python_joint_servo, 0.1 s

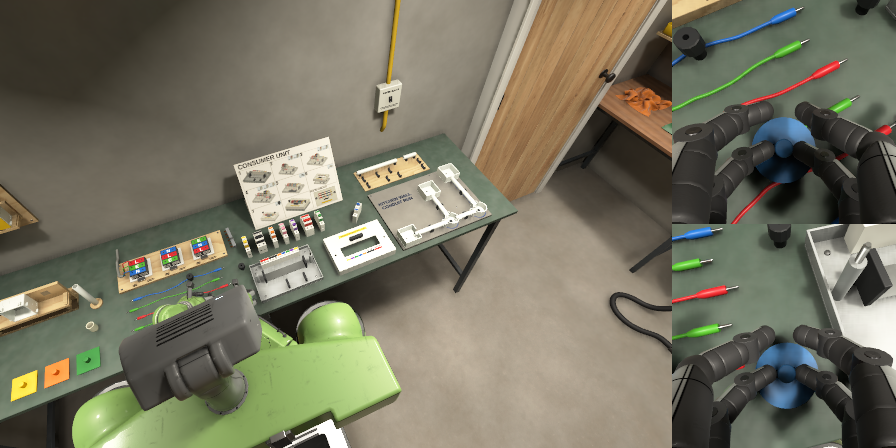R joints -35 -24 61 57 128 81 -62, 537 -16 885, 61 -12 -79, -20 -98 0, 13, tips 18 -14 147, 18 15 146, -18 17 147, -18 -15 147. L joints 0 -21 54 63 41 -75 78, 586 121 884, 54 -31 -79, -49 -87 0, 16, tips 19 16 146, 18 -16 146, -18 -15 147, -18 15 147. Torso joints 777. Base. Camera -162 -111 2161, 55 -23 -80, -39 -92 -1
right.servo_j([-0.610, -0.412, 1.065, 0.988, 2.237, 1.408, -1.079])
right.gripper.move(0.013)
right.move_thumb(0.018, -0.014, 0.147)
right.move_index(0.018, 0.015, 0.146)
right.move_middle(-0.018, 0.017, 0.147)
right.move_ring(-0.018, -0.015, 0.147)
left.servo_j([-0.001, -0.365, 0.950, 1.093, 0.713, -1.301, 1.355])
left.gripper.move(0.016)
left.move_thumb(0.019, 0.016, 0.146)
left.move_index(0.018, -0.016, 0.146)
left.move_middle(-0.018, -0.015, 0.147)
left.move_ring(-0.018, 0.015, 0.147)
torso.move(0.777)
base.move(0.000, 0.000, 0.000)

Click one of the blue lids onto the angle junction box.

right.servo_j([-0.610, -0.413, 1.069, 0.988, 2.236, 1.416, -1.085])
right.gripper.move(0.010)
right.move_thumb(0.019, -0.011, 0.145)
right.move_index(0.018, 0.011, 0.144)
right.move_middle(-0.018, 0.011, 0.144)
right.move_ring(-0.018, -0.009, 0.144)
left.servo_j([0.001, -0.365, 0.954, 1.092, 0.716, -1.308, 1.357])
left.gripper.move(0.013)
left.move_thumb(0.018, 0.016, 0.146)
left.move_index(0.018, -0.015, 0.146)
left.move_middle(-0.018, -0.014, 0.147)
left.move_ring(-0.018, 0.014, 0.147)
